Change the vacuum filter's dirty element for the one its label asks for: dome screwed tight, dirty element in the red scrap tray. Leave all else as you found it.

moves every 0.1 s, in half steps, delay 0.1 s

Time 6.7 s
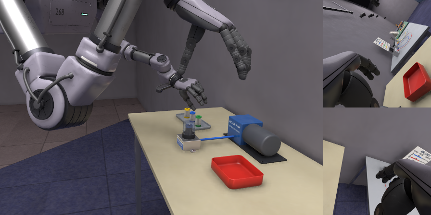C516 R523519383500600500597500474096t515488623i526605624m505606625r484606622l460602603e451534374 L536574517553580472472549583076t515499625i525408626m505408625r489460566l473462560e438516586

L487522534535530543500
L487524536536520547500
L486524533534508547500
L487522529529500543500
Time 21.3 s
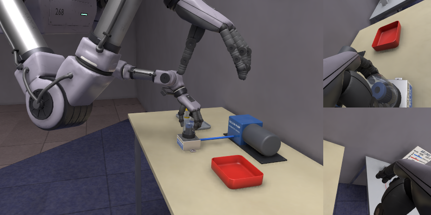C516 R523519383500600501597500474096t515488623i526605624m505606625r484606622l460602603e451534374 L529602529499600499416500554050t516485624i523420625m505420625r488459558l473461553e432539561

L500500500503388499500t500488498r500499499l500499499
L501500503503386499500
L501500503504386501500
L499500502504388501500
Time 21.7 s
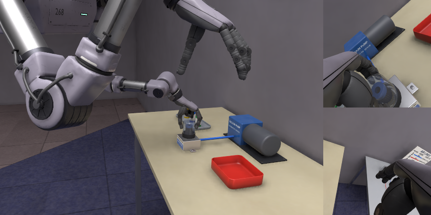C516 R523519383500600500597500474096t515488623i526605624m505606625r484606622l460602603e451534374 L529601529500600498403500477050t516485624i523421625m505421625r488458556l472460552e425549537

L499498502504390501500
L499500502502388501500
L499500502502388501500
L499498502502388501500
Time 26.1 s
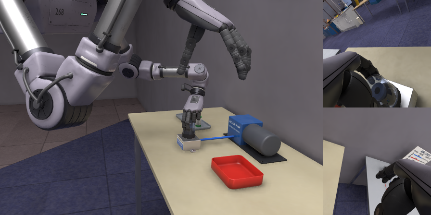C516 R523519383500600501597500474096t515488623i526605624m505606625r484606622l460602603e451534374 L529601529499600501531500595049t515485624i523422625m505421625r489460560l473462554e462539555

L499500502499388497500
L501500503499390497500
L501500503501388498500r500499499l500499499
L501498503501388498500
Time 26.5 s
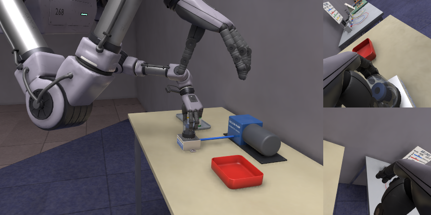C516 R523519383500600501597500474096t515488623i526605624m505606625r484606622l460602603e451534374 L529601529499600500456499590049t515485624i523421625m505421625r488459557l473462552e444535567

L499498502501390498500
L499498502501388496500m500508499r500499499l500499499
L501500503503390499500
L499500502503390499500
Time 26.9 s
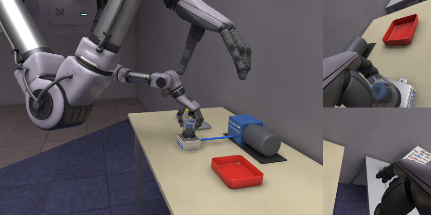C516 R523519383500600500597500474096t515488623i526605624m505606625r484606622l460602603e451534374 L529601529499600499405499532049t516485624i523421625m505420625r488458556l472461552e428543555

L501498503503390499500
L499500502504388500500
L499500502504388501500
L499498502502390501500t499487498
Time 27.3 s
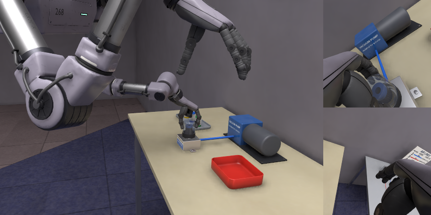C516 R523519383500600500596500474096t515488623i526605624m505606625r484606622l460602603e451534374 L530601529500600499410500456049t516485624i523421625m505421625r488457556l472460551e426551530

L499498502502390501500
L499500502502390501500
L499500502501392503500
L499498502501392503500t499488499i500506500m500507499
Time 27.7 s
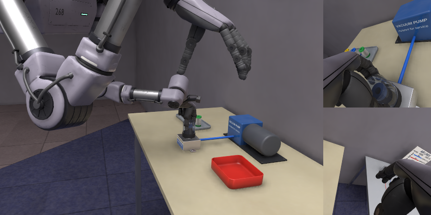C516 R523519383500600500597500474096t515488623i526605624m505606625r484606622l460602603e451534374 L530601529501600499468500405049t516486624i523422625m505421625r488457556l472460551e440553514

L497498501501406503500t500495500i500503500m500503500
L497498501502432501500t501500500i500499500m500499500
L497500501500464500500t501500500
L498500499499494502500t501500500i500498500m500499500
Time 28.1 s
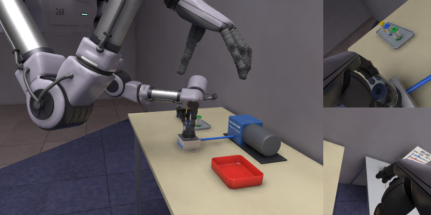C516 R523519383500600500597500474096t515488623i526605624m505606625r484606622l460602603e451534374 L530601529500600500531500405051t515487624i523422626m505421626r488457556l472460551e456551511

L499500502499522502500m500499500
L500500500500546500500t500501500i500498500m500497500
L498500499498572499500t500504500i500496500m500495500r500501502l500501501
L498502499500594500500t499504500i500496500r500501505l500501504
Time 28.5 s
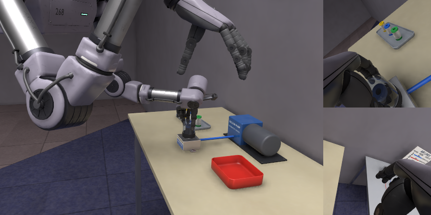C516 R523519383500600500597500474096t515488623i526605624m505606625r484606622l460602603e451534374 L530601529500600500522500402054t516489624i524420625m505419626r488457556l472460551e454551511

L499500502500606500500t499503500r500503506
L499500502501612498500t499501500r500502506l500501505
L499498502499616497500r500501505l500501504
L500498500499612497500t500499500r500500504l500501504
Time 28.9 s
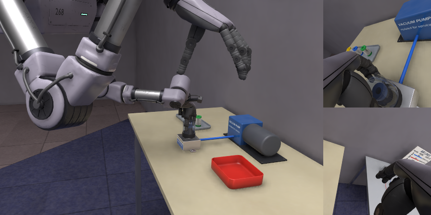C516 R523519383500600501597500474096t515488623i526605624m505606625r484606622l460602603e451534374 L530601529499600500453500412062t515492624i524416625m505415626r489460562l473461555e437553516

L502498501499612497500
L500498500499612497500
L500498500498612499500
L500496500498614499500
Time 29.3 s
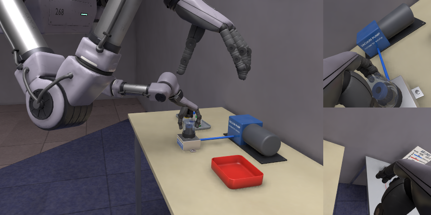C516 R523519383500600501597500474096t515488623i526605624m505606625r484606622l460602603e451534374 L529601529499600501405499470061t515491624i524416625m505415626r489460566l473462559e426550534

L503496499498614499500
L500498500496616499500
L503498499496612499500
L502496501496612500500
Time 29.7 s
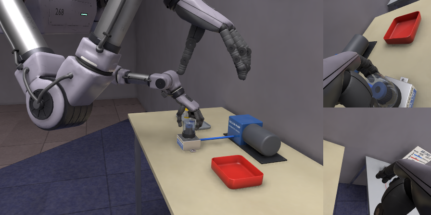C516 R523519383500600501597500474096t515488623i526605624m505606625r484606622l460602603e451534374 L529601529499600502412499548061t515491624i524416625m505415626r489460566l473462559e431541558

L503496499497614501500
L503496499497612501500
L503496499497612501500
L501496498497612501500m500501500
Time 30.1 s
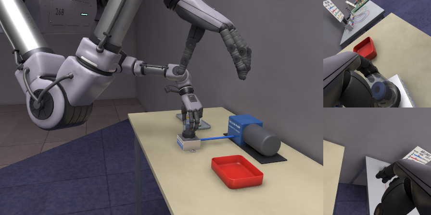C516 R523519383500600500597500474096t515488623i526605624m505606625r484606622l460602603e451534374 L529601529500600502472498596061t515491624i524416625m505415626r489460566l473462559e448536566

L501498498497614501500t500496500i500504500m500504500
L501498496499610502500t500495500i500505500m500505500
L501498498499590502500m500505500
L501498496499556502500t500496500i500505500m500501500
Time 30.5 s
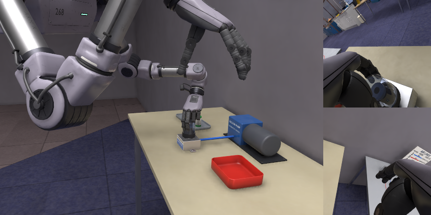C516 R523519383500600500597500474096t515488623i526605624m505606625r484606622l460602603e451534374 L529601529501600500547499588055t515489625i524419625m505418626r489460566l473462559e465540552

L500498500501516503500t500499500i500501500m500501500
L500500500501484503500t500494500i500503500m500503499r500500499l500500499
L502500501502446501500t500489499i500505500m500506499r500500497l500500497
L499500502500412500500t501487498i500506499m500506498
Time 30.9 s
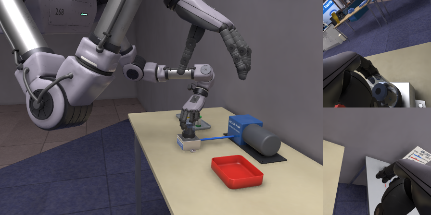C516 R523519383500600500597500474096t515488623i526605624m505606625r484606622l460602603e451534374 L529601529500600500562500578052t515487625i523420626m505420626r489460565l473462559e469541547

L499498502500392500500t501486498i499508499m500507499r500500497
L499496502500388500500m500508499r500500497l500500498
L500496500499388497500t502488499i499509499l500500498
L499496502499388497500r500500497l500500498
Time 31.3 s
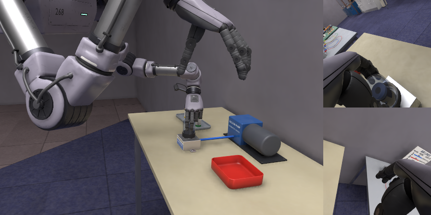C516 R523519383500600501597500474096t515488623i526605624m505606625r484606622l460602603e451534374 L530601529499600501498499600050t514485624i523421625m505421625r489460562l473462556e455537562

L499496502499388497500r500499497l500499498
L500496500501386498500
L500496500501386498500m500508498r500499498l500499498
L500496500501386496500
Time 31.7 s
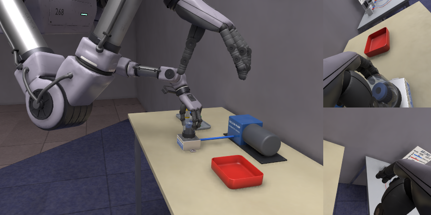C516 R523519383500600501597500474096t515488623i526605624m505606625r484606622l460602603e451534374 L530601529499600500428499570050t515485625i523421625m505421626r488459558l473461553e437537565

L499496502501388496500
L499496502503388499500t502487498r500499499l500499499
L500496500503386499500
L500496500504388500500
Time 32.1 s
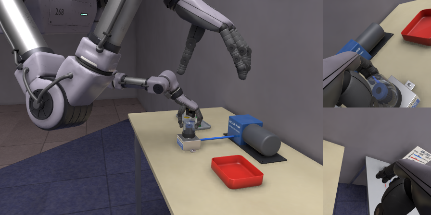C516 R523519383500600500597500474096t515488623i526605624m505606625r484606622l460602603e451534374 L529601529499600499400499497050t516485625i523421625m505421626r488459557l472461552e425547544

L500496500503386499500
L500496500502388501500
L500496500502386501500
L500496500504386501500t499487498m500506498r500499499
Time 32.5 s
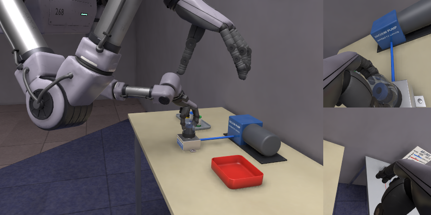C516 R523519383500600500597500474096t515488623i526605624m505606625r484606622l460602603e451534374 L529601529500600499431499427049t516486625i523421625m505422625r488458556l472460551e431552522

L500496500504402501500
L500496500501428503500
L500498500501458503500
hold
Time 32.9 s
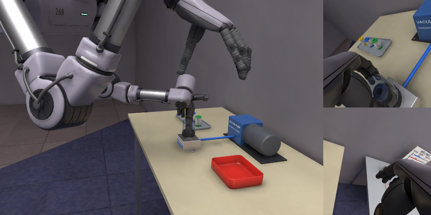C516 R523519383500600500597500474096t515488623i526605624m505606625r484606622l460602603e451534374 L529600529501600500492500400050t515486624i523421625m505422625r488457555l472460551e445552512

L500500500
L500500500500500500500
hold
L500498500
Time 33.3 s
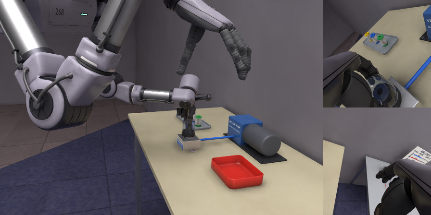C516 R523519383500600500597500474096t515488623i526605624m505606625r484606622l460602603e451534374 L530600529500600500499500400050t514486624i523421625m505422625r488457555l472460551e448552511

L500482500t502486498i499507499m500506499
L502460501
L502436501499500497500
L501426503498502495500
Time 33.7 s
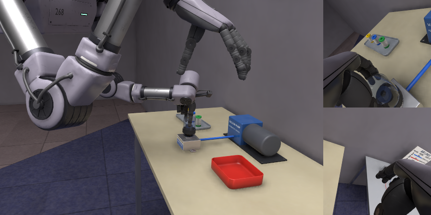C516 R523519383500600500597500474096t515488623i526605624m505606625r484606622l460602603e451534374 L530595529500600500499500400049t515485624i523421625m505423625r488457555l472460551e448552511

L501438526498508489500
L502462556502514484500
L505492583507520486500i499510499m500502500
L509516595511524493500
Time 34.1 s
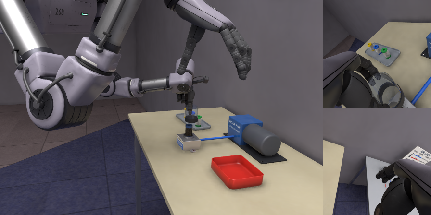C516 R523519383500600501597500474096t515488623i526605624m505606625r484606622l460602603e451534374 L530584536509600500492500400047t515485624i523420625m505425624r488457555l472460551e445553517

L513538597510522502500
L513552592510518508500
L509568572505514510500
L507584550497510514500
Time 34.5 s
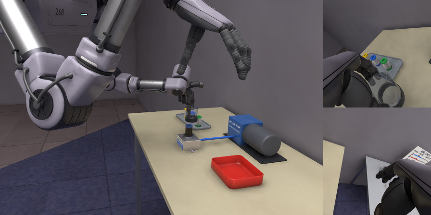C516 R523519383500600501597500474096t515488623i526605624m505606625r484606622l460602603e451534374 L533592556507600505477507403047t515485624i523420625m505425625r488457555l472460551e442550537

L504586525491506512500
L503574510493502508500
L500560500495500502500
L499542497t502489499i499509499
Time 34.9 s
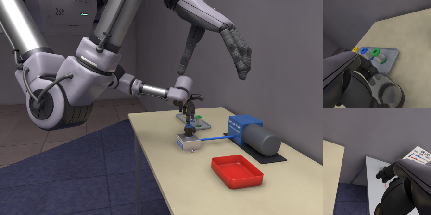C516 R523519383500600500597500474096t515488623i526605624m505606625r484606622l460602603e451534374 L533609561500600501474500404047t515485624i523420625m505425625r488457555l472460551e445549540

L500524500t501495500i500504500m500501500
L500512500t500501500i500499500m500499500
hold
L500504500i500499500
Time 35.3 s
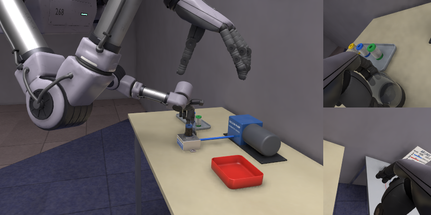C516 R523519383500600500597500474096t515488623i526605624m505606625r484606622l460602603e451534374 L533613560500600500474500404050t515486624i524419625m505424625r488457555l472460551e446549539

Lt500501500i500499500m500499500
Lt500502500i500498500m500498500
Lt500506500i501495500m500493500r500501502l500501501
Lt500508500i501492500m500489500r500501505l500501504
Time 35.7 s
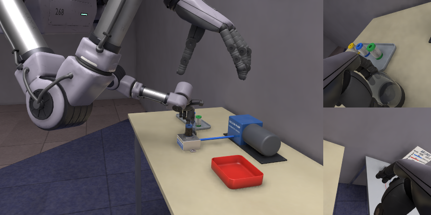C516 R523519383500600500597500474096t515488623i526605624m505606625r484606622l460602603e451534374 L533614560500600500474500404053t515488624i524417625m505422625r488457555l472460551e446549539

Li501494500r500501506l501502505
Lt500503500i500498500r500501505l500502505
L500496500r500501505l500501504
L498478499r500501504l500500503
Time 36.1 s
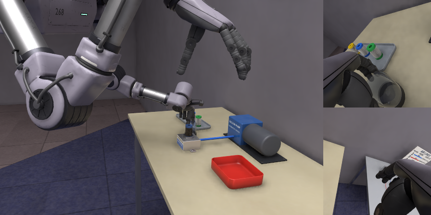C516 R523519383500600500597500474096t515488623i526605624m505606625r484606622l460602603e451534374 L534614560500600500474500404068t515495624i524411625m505412625r488459562l473463557e446549539

L498460499r500501503
L498450499503502493500r500501502
L498452499504500482500t500497500i500502500m500502500
L491452495504500467500t500494500i500505500m500505500
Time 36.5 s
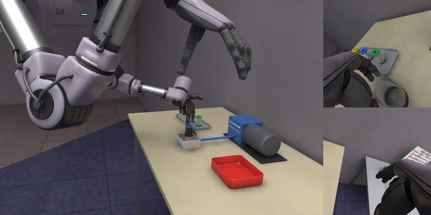C516 R523519383500600501597500474096t515488623i526605624m505606625r484606622l460602603e451534374 L533606560504600501473502404068t515495624i524412625m505412625r489460566l473462559e444549541

L485450488504500455500
L471452474501500447500t500495500i500505500m500505500
L460460457495500445500t500496500i500505500m500504500
L449470442487500444500t500498500i500501500m500501500
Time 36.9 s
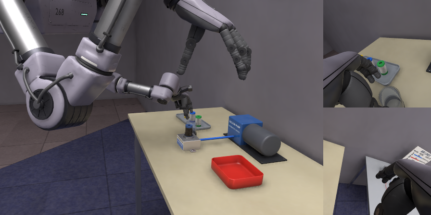C516 R523519383500600501597500474096t515488623i526605624m505606625r484606622l460602603e451534374 L531595557535594503476512404056t515488624i524417625m505418625r489460566l473462559e429547544

L442480431480498445500t500493500i500503500m500503500r500500498l500500499
L442488427476500450500t500499500m500501500r500499500l500500501
L446492428474504456500t500496500i500503500m500502500r500500499l500501500
L460500436477506466500t500502500i500501500r500500501l500500501
